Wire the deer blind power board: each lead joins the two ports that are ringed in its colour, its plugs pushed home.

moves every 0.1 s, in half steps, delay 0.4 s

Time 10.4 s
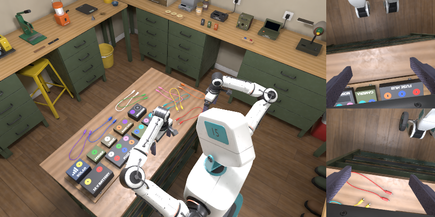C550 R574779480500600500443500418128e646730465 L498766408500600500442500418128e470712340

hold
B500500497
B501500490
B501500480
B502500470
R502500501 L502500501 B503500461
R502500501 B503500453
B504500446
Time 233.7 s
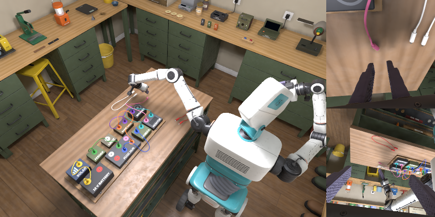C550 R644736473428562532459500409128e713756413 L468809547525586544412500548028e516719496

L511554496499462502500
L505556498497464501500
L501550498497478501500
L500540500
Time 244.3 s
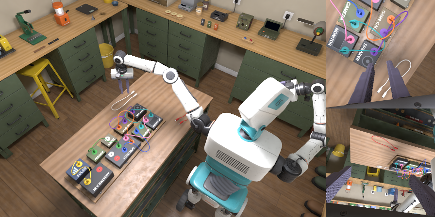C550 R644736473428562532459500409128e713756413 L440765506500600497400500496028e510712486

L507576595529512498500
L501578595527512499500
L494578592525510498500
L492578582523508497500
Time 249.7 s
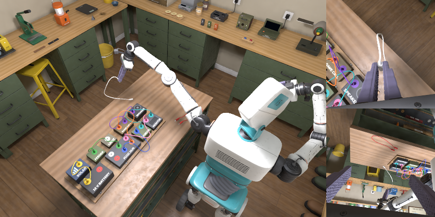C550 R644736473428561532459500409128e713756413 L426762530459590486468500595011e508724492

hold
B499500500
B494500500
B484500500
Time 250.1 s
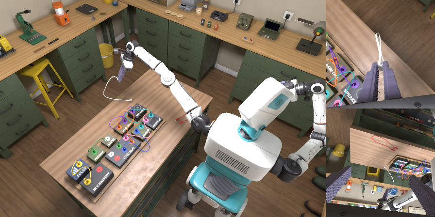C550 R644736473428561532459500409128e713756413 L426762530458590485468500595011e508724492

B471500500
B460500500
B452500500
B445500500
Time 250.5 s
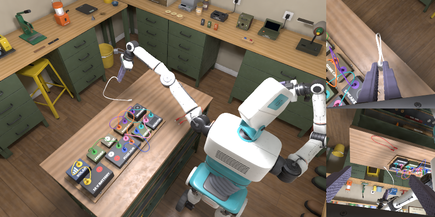C550 R643736472428561532459500409128e713756413 L426762529458590485468501595011e507724491

B440500500
B437500500
B437500500
B438500501
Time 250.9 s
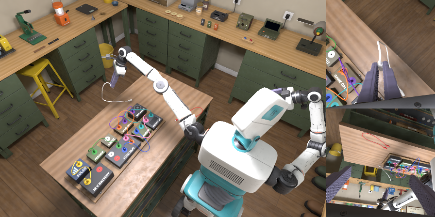C550 R632736456428561532459500409128e703756399 L415762513458590485468500595011e498724478

B442500501
B448500500
B456500500
B466500500
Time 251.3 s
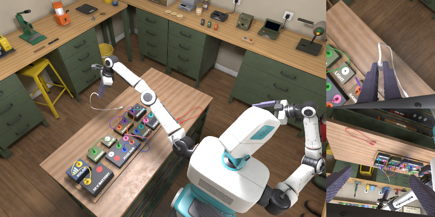C550 R615736433428561532459500409128e687756377 L398762490459590486468500595011e482724455

B477500500
B488500500
hold
hold
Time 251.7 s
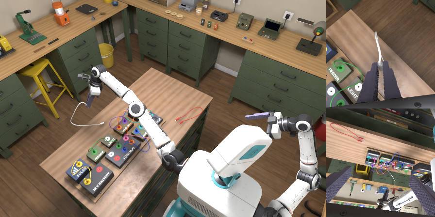C550 R602736415428562532459500409128e674756357 L385762471459590486467500595011e468724435

hold
hold
hold
hold
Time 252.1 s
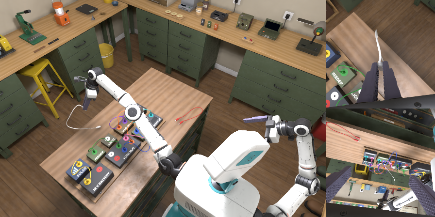C550 R600736411428562532459500409128e670756352 L382762468459590486468500595011e464724430

hold
L496472480498500505500
L492446459497500512500
L503444444496500514500
L511454437495500515500
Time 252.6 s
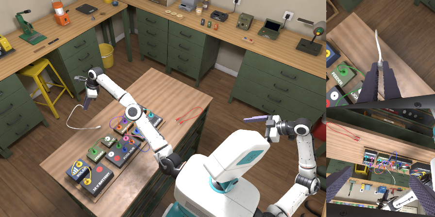C550 R600736412428562532459500409128e670756352 L383762468459590485468500595011e464724430

L518468436493500515500
L537494438493500515500
L551516442494498513500
L561532442493498510500
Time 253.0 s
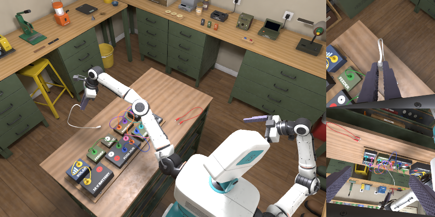C550 R600736411428562532459500409128e670756352 L382753460453587484468499595011e475716433

L572548438493498510500
L577564436495498511500e617514504
L578576439496498509500
L569586444497498507500
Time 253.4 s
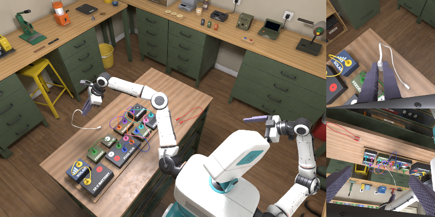C550 R600736412428562532459500409128e670756352 L389751447443580482468499595011e498711438

L560594450495498506500
L552598458496500505500
L539596467498500504500
L528586477499498502500
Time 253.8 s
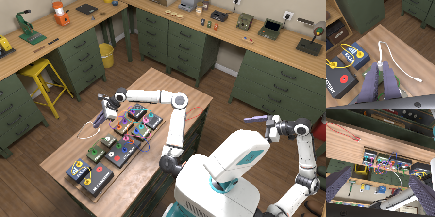C550 R600736412428562532459500409128e670756352 L406764434436574479468499595011e523714440

L518570484
L513548491500500500500
L506522496
hold
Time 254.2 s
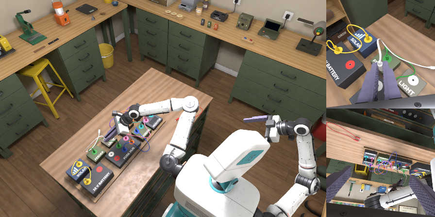C550 R600736412428562532459500409128e670756352 L417785424432570478468500595011e536721440

hold
hold
L502520496
L504542491
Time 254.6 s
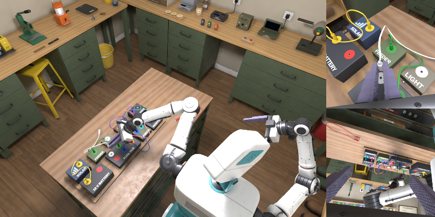C550 R600736412428562532459500409128e670756352 L420796422432570477468500595011e537724441

L502548490501500498500
L503544493
L502534495
L501524498
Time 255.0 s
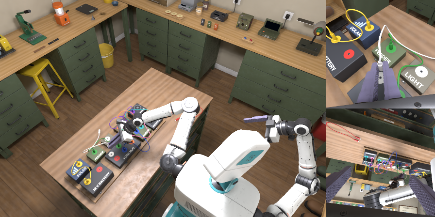C550 R600736411428561532459500409128e670756352 L420798422432570477468500595011e536724441

L500520500
L499516502
L499516502
L500518500
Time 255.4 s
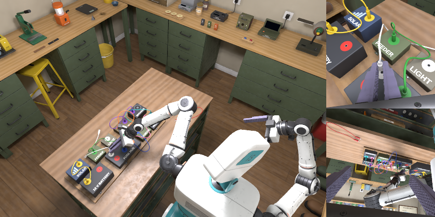C550 R600736412428561532459500409128e670756352 L421807420433570477468500595011e532724443

L502522501
L504528502
L504534502
L505538502
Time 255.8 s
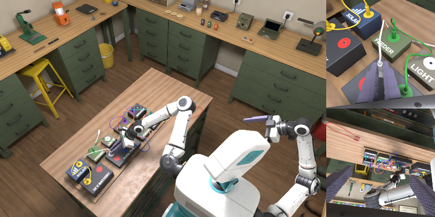C550 R600736411428561532459500409128e670756352 L421810420432570477468500595011e530725444

L505538502
L505542502
L505542502
hold
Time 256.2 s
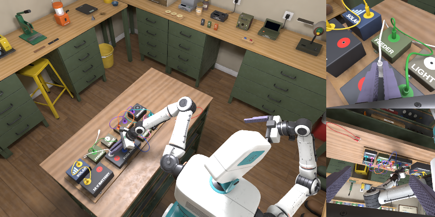C550 R601736411428561532459500409128e670756352 L421812420430568477468499595011e530727444

hold
L502518501501500492500
L499502502501500498518
L499498502500500500500
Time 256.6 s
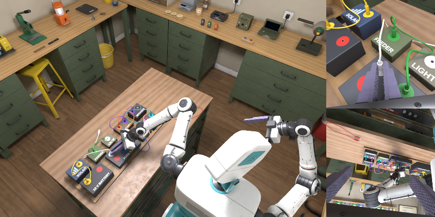C550 R601736411428561532459500409128e670756352 L421813420429566477468498595011e531729445

hold
L499496502
hold
hold
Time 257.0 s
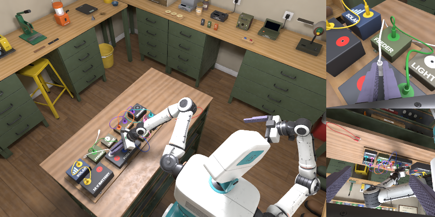C550 R600736412428561532459500409128e670756352 L421813420428566477468498595011e533729444

L502498501
L514484504498500499500
L528462511496498498500
L536436518499492497500
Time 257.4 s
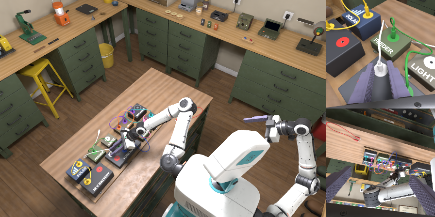C550 R600736411428562532459500409128e670756352 L421813420428566477468498595029e533729444

L536416523502482496500e558530478
L525408522503466493500e517522497
L512406521505456489500
L499406522508452486500
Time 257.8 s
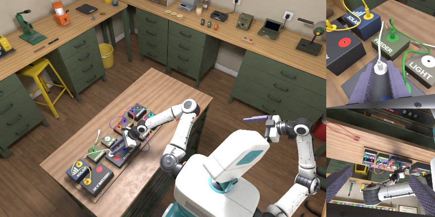C550 R600736412428562532459500409128e670756352 L424808422429566476468500595029e540732442

L491404520511452485500
L481406522513454486500
L470410528516458485500
L455428541520460485500
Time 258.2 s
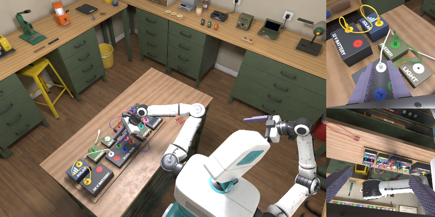C550 R600736412428561532459500409128e670756352 L430788427440571463448500585029e545736441

L442450555523462484500e348448486
L434486564527464484500
L432518568531466485500
L439544562534468487500
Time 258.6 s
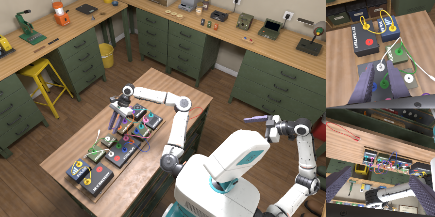C550 R600736412428561532459500409128e670756352 L426767432463581454422500562029e523726446

L448562556540468490500
L455570552544472489500
L455574552545476492500
L451578555546478495500
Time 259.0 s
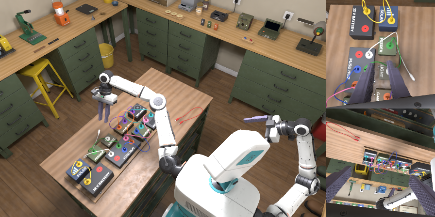C550 R600736411428561532459500409128e670756352 L413762445486592463407500537029e489719441

L448580556546480496500
L453582547546482496500
L460586539547486497500
L472582529546488501500
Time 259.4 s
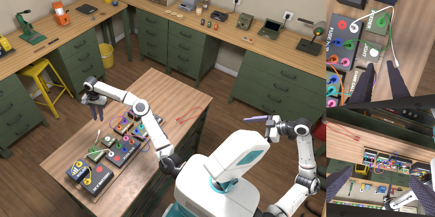C550 R600736411428561532459500409128e670756352 L402776456499599490401500516029e471721434

L484576517543488502500
L492560507536492503500e490486484
L496544505525494503500e488490483
L498524504513496501500
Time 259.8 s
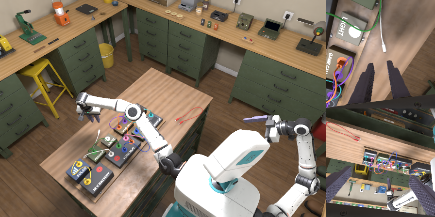C550 R600736412428561532459500409128e670756352 L393794466502597523400501502029e464725430

hold
hold
hold
L500526500517502501500e486512496
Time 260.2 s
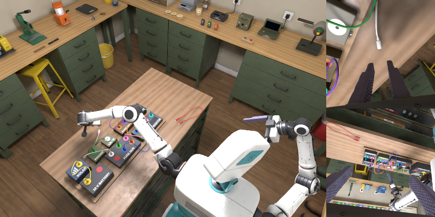C550 R600736411428561532459500409128e670756352 L390807469498587548400500496029e462723427

L500552500532504501500e472534494
L499562497535504500500e467554496
L498556499530504501500e469558495
L498548499517502501500e476544494
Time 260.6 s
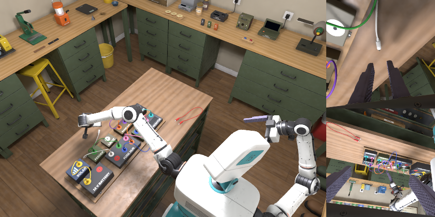C550 R600736412428561532459500409128e670756352 L390808469498587550400500495029e461723427

L501538498
L500528500
L500520500500500500472
L500510500
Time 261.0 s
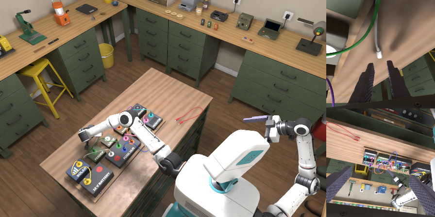C550 R600736412428562532459500409128e670756352 L390820469499572569400500498029e455733426

hold
L500502500
hold
hold
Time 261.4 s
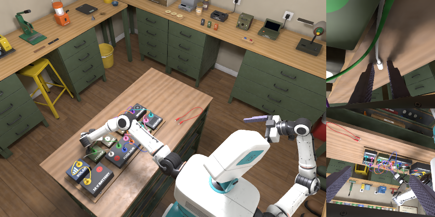C550 R600736412428561532459500409128e670756352 L390827469499571571400500499029e453737425

hold
hold
hold
hold
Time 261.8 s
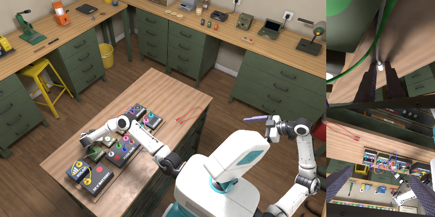C550 R600736411428561532459500409128e670756352 L390827469499571571400500499012e452737425

L503474497498502499500
L504442495494504499500
L505414494476508500500
L508402493460514502500
L507398494453516503500
L505398494450516504500
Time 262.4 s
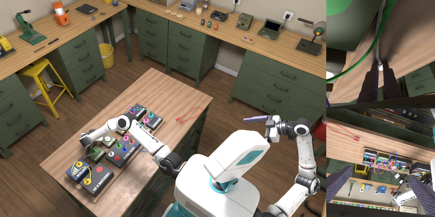C550 R600736412428562532459500409128e670756352 L390825468499571570400500499011e453736425

L508398493451516506500
L514402489453516507500
L530408476455516506500
L546414462457514507500
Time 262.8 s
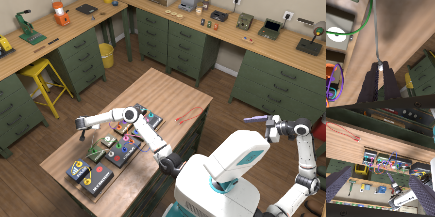C550 R600736412428561532459500409128e670756352 L392805467504587549400500508011e462728430

L550418452456514511500
L546432451453516512500
L533478462450518513500
L518528475450518514500
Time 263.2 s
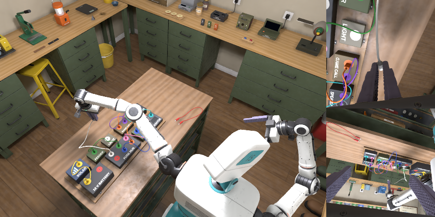C550 R600736412428562532459500409128e670756352 L395783463503599514402500520011e464726431

L512570483451518517500e560570551
L512592488454516519500e568580548
L509592489459514519500e555590538
L503584493464514517500
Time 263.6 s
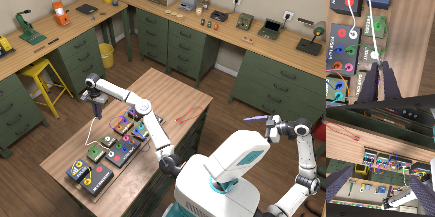C550 R600736411428561532459500409128e670756352 L405769454492597479405499532011e475725438

L502568496472510514500
L503548499480508511500
L502524501
L500506500
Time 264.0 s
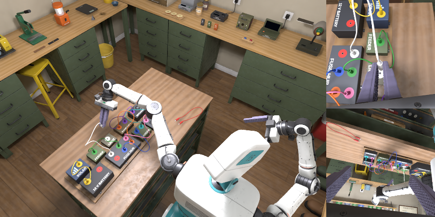C550 R600736412428562532459500409128e670756352 L407787451475581448410500543011e489744449

hold
L500500500500500500500
hold
hold
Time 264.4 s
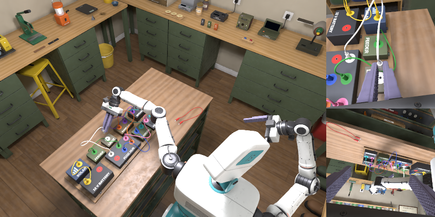C550 R600736412428562532459500409128e670756352 L408798450465569437413500549011e493756450

hold
hold
hold
hold
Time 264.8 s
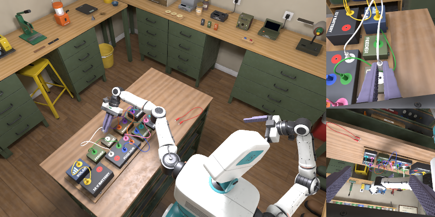C550 R600736412428562532459500409128e670756352 L408798450465570437413500549011e493756450

hold
L505520498
L511542496
L511548496
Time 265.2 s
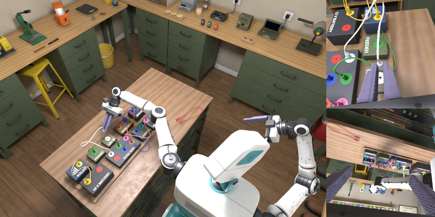C550 R600736412428561532459500409128e670756352 L408798450465570437413500549011e493756450

L508544497502500501500
L503534497
L501524498
L500518500
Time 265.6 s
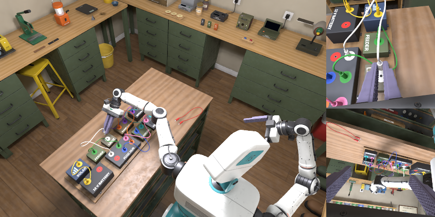C550 R600736411428561532459500409128e670756352 L409803450465570437413500549011e495758451

L499516502
L500516500
L500516500
L501520503
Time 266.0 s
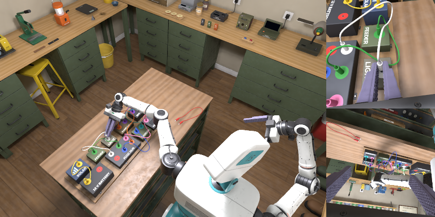C550 R600736412428562532459500409128e670756352 L410811449465570438413500549011e497763451

L501524503
L501528503
L501528503
L501534503
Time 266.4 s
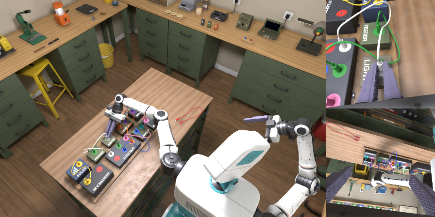C550 R600736411428561532459500409128e670756352 L410813449464570438413499549011e497764450

L502540505
L502542505
hold
hold
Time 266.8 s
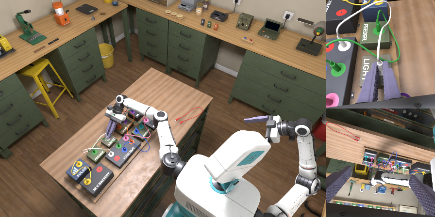C550 R601736411428561532459500409128e670756352 L410815449463568437413499549011e496766450

hold
hold
hold
L501516503503500497500
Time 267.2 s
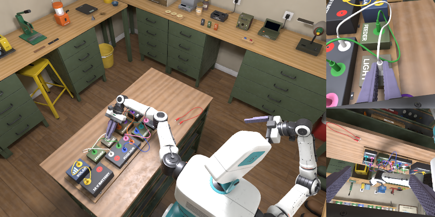C550 R601736411428561532459500409128e670756352 L410815449463567436413499549011e496767450

L502500501500500500517
L502498501497500501500
hold
hold
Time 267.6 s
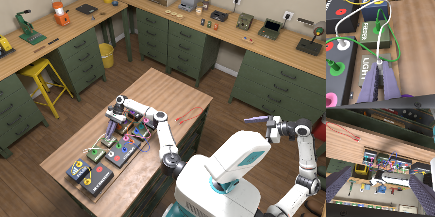C550 R601736411428561532459500409128e670756352 L410816449463567436413499549011e496767450

L501496503
L507482514
L514460526501502498500
L522434534502510496500
